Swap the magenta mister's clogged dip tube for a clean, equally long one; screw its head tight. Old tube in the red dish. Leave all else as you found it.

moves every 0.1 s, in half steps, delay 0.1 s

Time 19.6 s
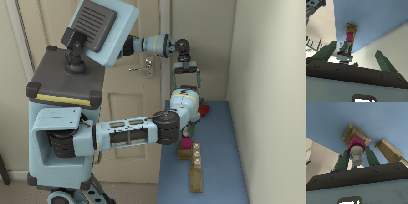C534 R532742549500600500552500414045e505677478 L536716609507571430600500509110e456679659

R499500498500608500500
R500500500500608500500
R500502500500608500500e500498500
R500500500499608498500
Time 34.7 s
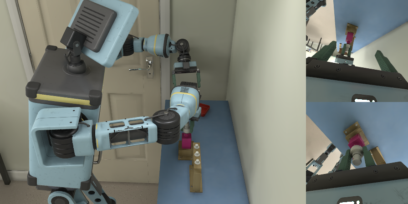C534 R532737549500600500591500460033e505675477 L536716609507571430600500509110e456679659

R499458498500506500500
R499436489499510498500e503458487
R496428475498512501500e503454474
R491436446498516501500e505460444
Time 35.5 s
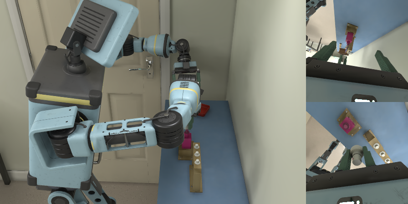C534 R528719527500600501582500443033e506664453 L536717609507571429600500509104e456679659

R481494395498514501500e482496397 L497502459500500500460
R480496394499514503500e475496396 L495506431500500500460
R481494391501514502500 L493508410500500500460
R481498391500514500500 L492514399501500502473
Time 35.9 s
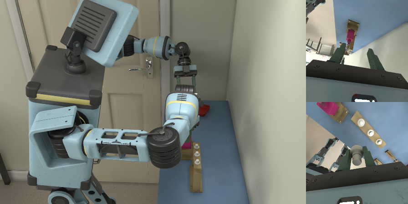C534 R523718504500600500576500435033e501663430 L535718595507571430600500509046e458680658

R481494395498514501500 L492510394
R481494395498514501500 L492510394
R481496395498514501500e442500411 L492510394
R482496393500514500500e433496415 L491510393
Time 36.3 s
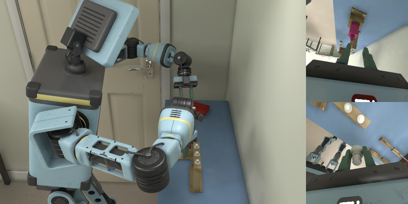C534 R519716481500600500569500427033e490664410 L533720573506571430600500509034e466681653

R481494395500514500500 L491514393
R483494399500514500500 L492520399
R483498408499514503500 L492530412
R486496428498510501500 L495532442
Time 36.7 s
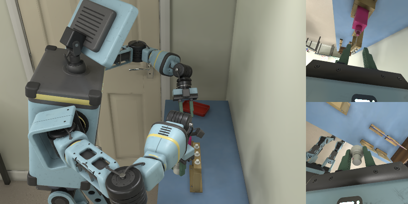C534 R515716459500600500561500420033e474665394 L531725551506571430600500509034e475683645

R492496453498506501500 L497532472
R496498475 L499522494
R499500494500502500500
hold
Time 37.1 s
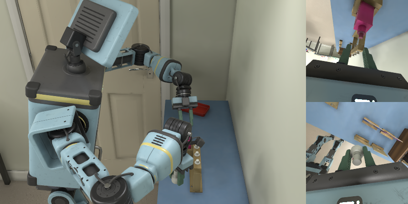C534 R513715452500600500558500419033e469666390 L531729547506571430600500509034e476685643

L500500500500502500500
hold
hold
R500500500 L501508502500500500492
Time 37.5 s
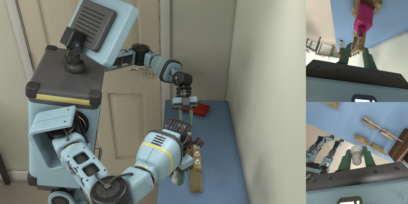C534 R513715452500600500558500419033e469666390 L531729547506571430600500509034e477685643

L502520504
L502526504
L500526504
L500526504
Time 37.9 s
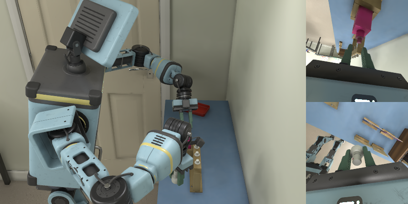C534 R513715452500600500558500419033e469666390 L531734548506571430600501509026e476687643

L503522505
L502514504
hold
hold
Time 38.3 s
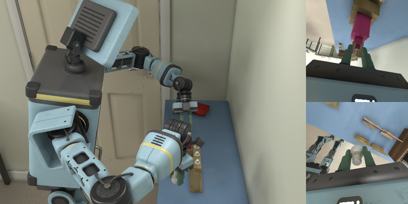C534 R513715452500600500558500419033e469666390 L532737549506571430600500509026e476689642

L500500500499500498484
Le501492502
hold
L500498500
L500500500501500502497
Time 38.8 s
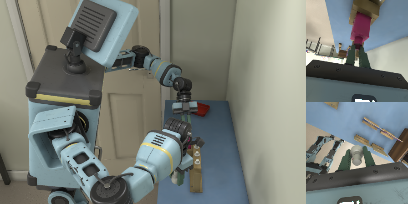C534 R513715452500600500558500419033e469666390 L532737549506571430600500509011e476688643

hold
hold
hold
L500482500
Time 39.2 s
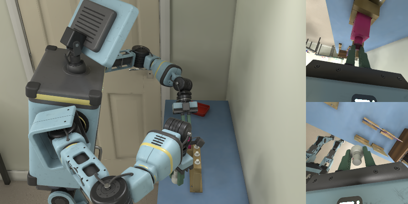C534 R513715452500600500558500419033e469666390 L532737549506571430600500509011e476688643

L500464500
L500448500
L500440500
L500422500
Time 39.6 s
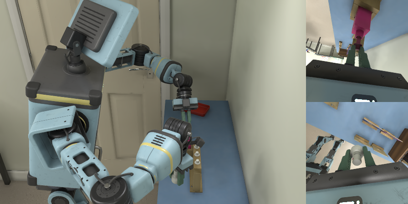C534 R513715452500600500558500419033e469666390 L532729549506571430600500509011e476683643

L498410501500500500500
L500408509500502496500
L502418521503508487500
L503460555509522469500
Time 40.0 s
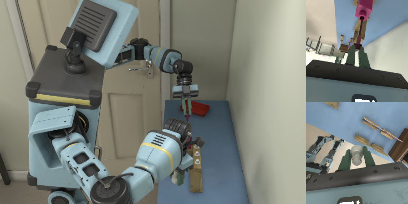C534 R513715452500600500558500419033e469666390 L532710550507571430600498508011e475675645

L503506586516534452500
L503536604520540445500
L503544604522542446500
L502546602523542448500
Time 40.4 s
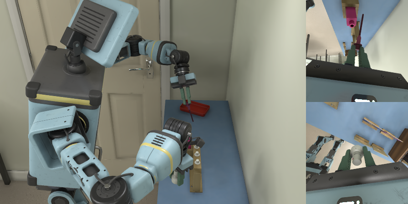C534 R513715453500600500558500419033e469666390 L532712568516575436591465481011e464677655

L503546599525542447500
L504548601528542448500
R500500500 L503546604529544450500
L503546604529544452500
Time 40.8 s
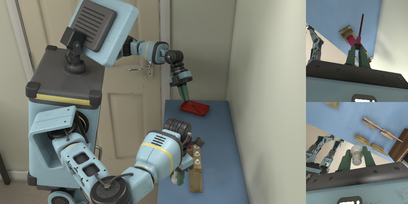C534 R513715452500600500558500419033e469666390 L533722590527579444561441447011e451680662

L504546601532544453500e448498522
L504546601535544453500
L504544601536544455500
L502544602537544457500
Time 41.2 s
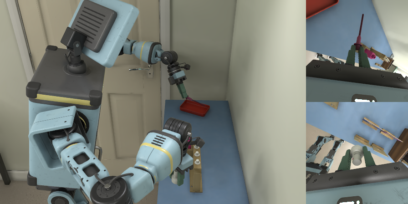C534 R513715452500600500558500419033e469666390 L533731612537580453518444419011e440680666

L503546604538544459500
L504548601540544460500
L505552596542544459500
L508560583540542464500
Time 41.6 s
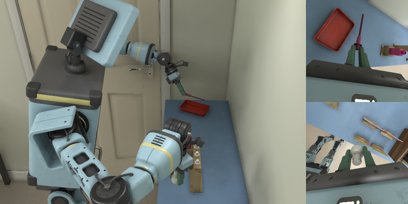C534 R513715452500600500558500419033e469666390 L534742634548579462476470408011e434681667

L509566567538538470500
L511558535527526478500
L510546511514514488500
L504524500506504495500
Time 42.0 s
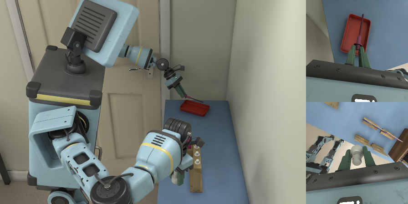C534 R513715452500600500558500419033e469666390 L536754646555577467451498413011e435685667

L502508499
hold
hold
L504514498
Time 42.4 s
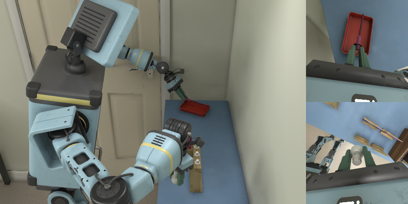C534 R513715452500600500558500419033e469666390 L537756646556577468451500413011e435686667

L506526495
L508534494
L509532496
L508532494
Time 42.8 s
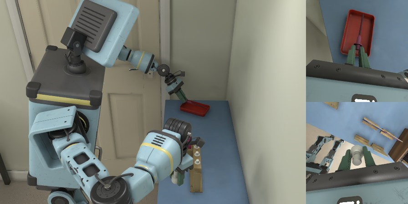C534 R513715452500600500558500419033e469666390 L538762645556577468451500413011e438689665

L507530496500498500512e517508494
L505518497
hold
hold
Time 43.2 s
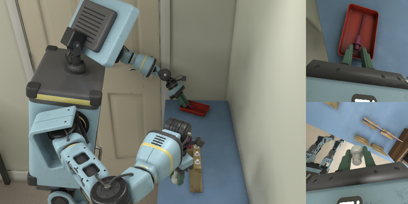C534 R514715452500600500558500419033e469666390 L540767644556577469451500413023e440690664

hold
hold
hold
L500480500
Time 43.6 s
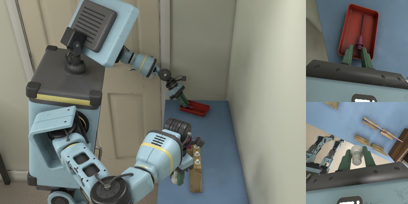C534 R513715452500600500558500419033e469666390 L539767644556577469451500413023e440690664

L499456498
L500428496
L501410488501500502500
L501406466503500505500
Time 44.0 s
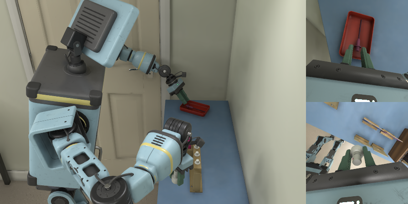C534 R513715452500600500558500419033e469666390 L539755643556577469451500413023e437685666

L500416442504502509500
L500438420505502511500
L501456403506500513500
L501468394506500513500
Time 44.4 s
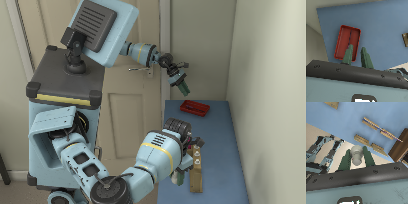C534 R513715452500600500558500419033e469666390 L539740630551581471451500413023e440681666

L500474393507500514500
L498478394507500514500e566496476
L499476391509500513500e573492468
L500478393509500513500e579494461
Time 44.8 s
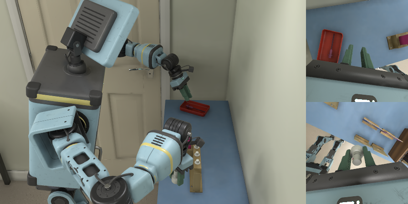C534 R513715452500600500558500419033e469666390 L539734607542587476451500413023e454681660

L500480393507500514500
L498484394507500514500
L500480393506502513500
L499484391507502514500
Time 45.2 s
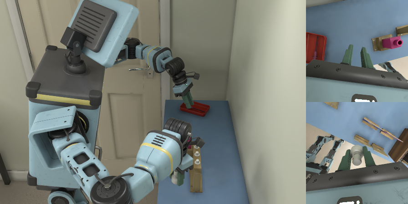C534 R514715452500600500558500419033e469666390 L539729584533592482451501413023e471680649

L498488394507500514500e579486420
L499486391507500514500e575482413
L498488394507500514500
L497492392507500514500
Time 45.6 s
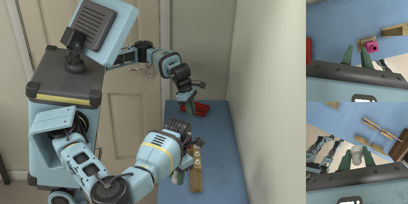C534 R513715452500600500558500419033e469666390 L539726560523596487451500413023e487677630

L499490391508500512500
L499490391508500512500
L497490392507500514500
L498488394507500514500
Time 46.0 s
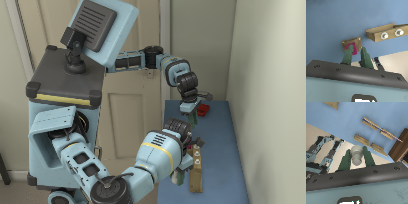C534 R513715452500600500558500419033e469666390 L538724537513599493451500413023e498675606

L500490393506502513500
L499500395508502512500
L499510404508500512500
L498520434504500507500
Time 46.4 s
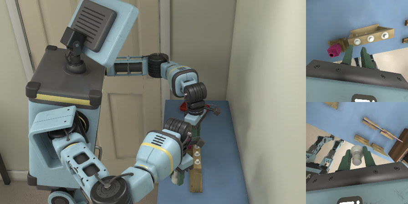C534 R513715452500600500558500419033e469666390 L538724514503600499450500413023e500674579

L500526464502500504500
L502520490
hold
hold
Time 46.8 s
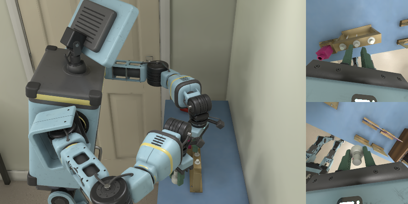C534 R513715452500600500558500419033e469666390 L538728507500600500450500413023e499675573

hold
L502512499
L502524499
L502530499
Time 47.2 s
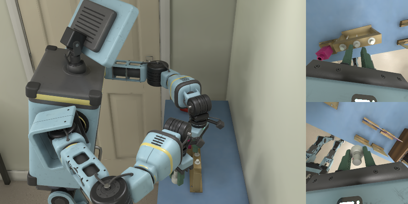C534 R513715452500600500558500419033e469666390 L538729507500600500450500413023e499677573

L502526499
L500518500
hold
hold
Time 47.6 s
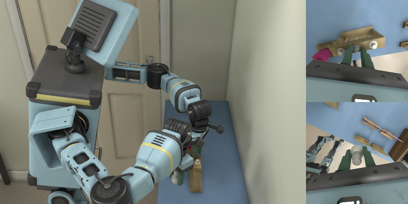C534 R513715452500600500558500419033e469666390 L538734507500600500450500413023e499679573

L500500500500500500486
hold
hold
hold
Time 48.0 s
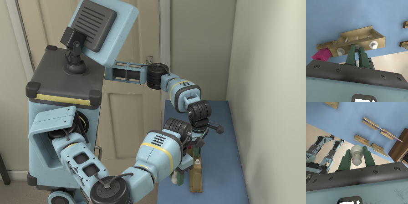C534 R513715452500600500558500419033e469666390 L538734507500600500450500413011e499679573

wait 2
L500486500
L500474500
L500466500
L500466500
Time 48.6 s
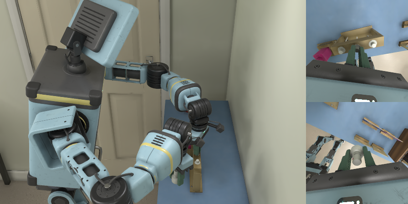C534 R513715452500600500558500419033e469666390 L538730507500600500450500413011e499676573

L501452502
L501434502
L500420500
L500412500
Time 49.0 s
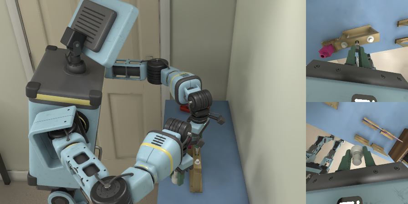C534 R514715452500600500558500419033e469666390 L538718507500600500450500413011e499669573

L499412507
L497418521
L492448555
L487478589
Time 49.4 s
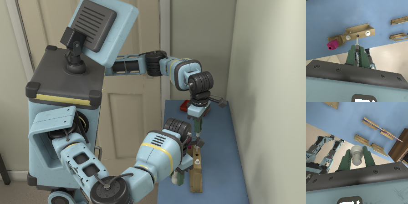C534 R513715452500600500558500419033e469666390 L538700510500600500450500413011e499660577

L484498611
L483502614e490490619
L481506610e481486615
L482510603
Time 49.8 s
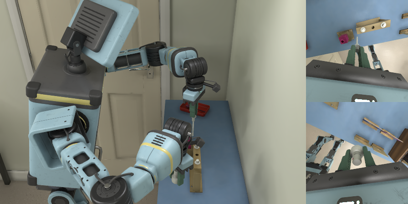C534 R514715453500600500558500419033e469666390 L535699530500600500450500413011e499660596

L485526586
L491540563
L495546534
L497542513
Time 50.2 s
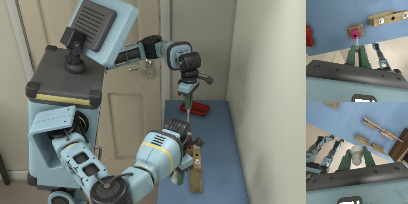C534 R513715453500600500558500419033e469666390 L532706550500600500450500413011e494664616

L500526500
hold
L500500500
hold
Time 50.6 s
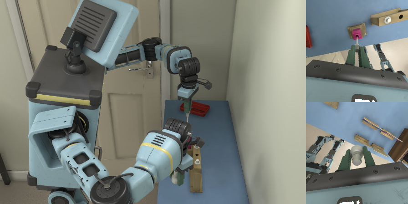C534 R513715452500600500558500419033e469666390 L531710550500600500450500413011e494666616

hold
L500508500
L498516501
L498522501
L499522498
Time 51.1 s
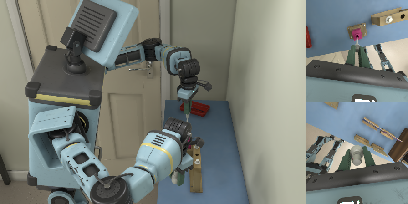C534 R513715452500600500558500419033e469666390 L531713550500600500450500413011e494667617

L499528498
L500536500
L500546500
L500552500
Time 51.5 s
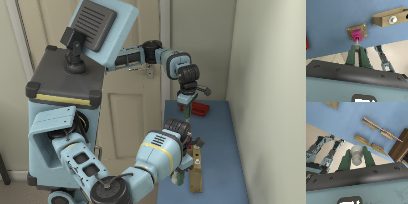C534 R513715452500600500558500419033e469666390 L531721550500600500450500413011e494671617

L500552500
L500552500
L500544500
L500536500
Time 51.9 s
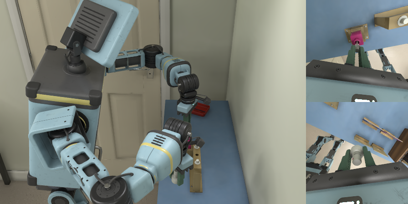C534 R513715452500600500558500419033e469666390 L531732550500600500450500413011e494677617

L500528500
L499526498
L499522498
L500520500498500501517
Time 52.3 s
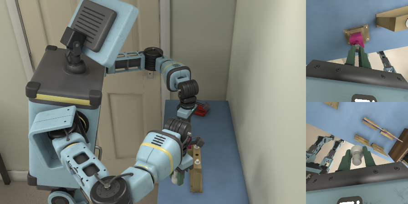C534 R513715452500600500558500419033e469666390 L531737550500600500450500413011e494680617

L500514500
L500506500500500500500
hold
hold
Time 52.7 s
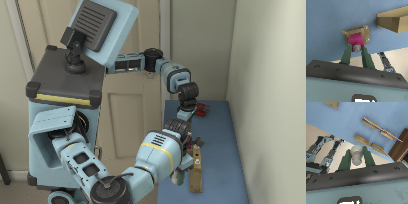C534 R513715452500600500558500419033e469666390 L531739550500600500450500413028e494681617

hold
hold
R503502519500498500500 L500482500
R507502541500494500500 L501462502
R513502565500490500500e552488541 L501446515
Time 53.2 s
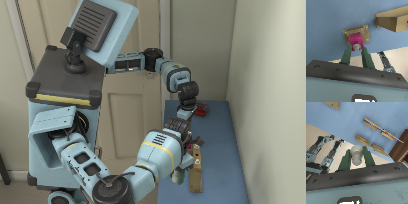C534 R514715456500600500560500420033e472666393 L531735550500600500450500413028e494679617

R515504584500488500500e564486555 L500438531
R516504599500488500500e572488567 L497442557
R518504603500488500500e569492575 L497458578500500500540e470474560
R518506603500486500500e565496581 L495474592500500500540
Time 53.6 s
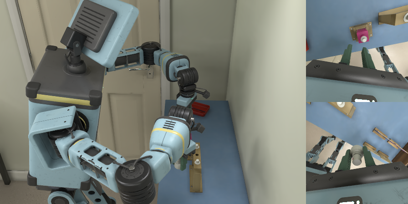C534 R518717476499600500567500425033e487664407 L531724561500600500450500413031e490673626

R518502603501486497500e557494583 L497474596500500500540
R516508604502486499500e556500588 L494484599501500502540
R518506603502488499500e548500590 L496482598500500500540
R520504602500488500500e540500594 L496480598500500500536
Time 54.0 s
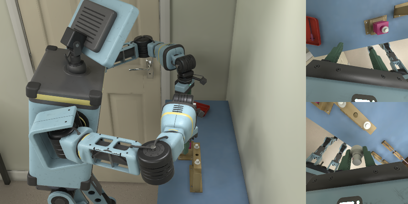C534 R522718499500600500574500432033e499663426 L530720582500600500450500413089e480671641

R518502603500486500500e533498597 L495478597
R518506603500486500500 L495486592
R518506603501486497500 L497486584
R518506603502486499500 L497488566
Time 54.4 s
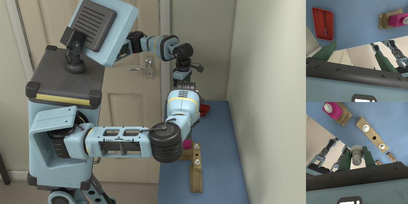C534 R526718521500600499580500440033e506664448 L529715602500600499450499413110e470670650

R519506600502486499500 L497490544
R520510597501486497500e501504600 L499494521
R516518590501486497500e497506596
R513530570500486500500e493516575
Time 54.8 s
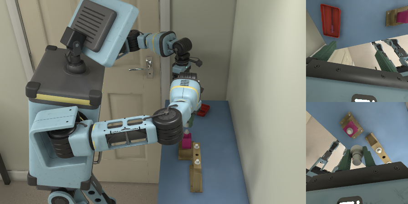C534 R530721542500600500586500449033e506665469 L528714608500600499450499413110e467670653

R510542546502486499500 L500500500
R507544523502490499500
R502540508500492500500
R500522500
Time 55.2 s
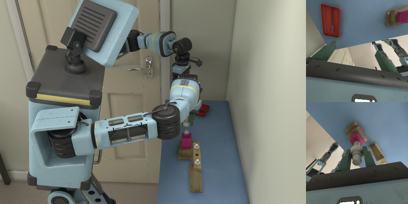C534 R532730549500600500590500456033e505671477 L528714608500600500450500413110e467670653

R500508500
hold
hold
R499512498
R499526498
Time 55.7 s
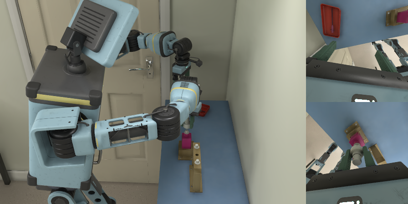C534 R532731549500600500590500457033e505672477 L528714608500600500450500413110e467670653

R499534498
R500532500
R500524500 L500500500
R500514500
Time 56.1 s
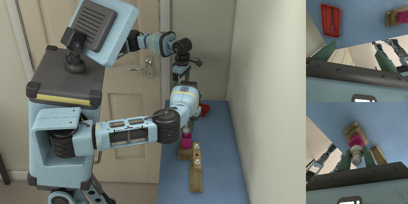C534 R531738548500600500590500457033e505676477 L528714608500600500450500413110e467670653

R500506500
R500504500500502500500
R500502500500512500500
R500504500500524500500e500496500
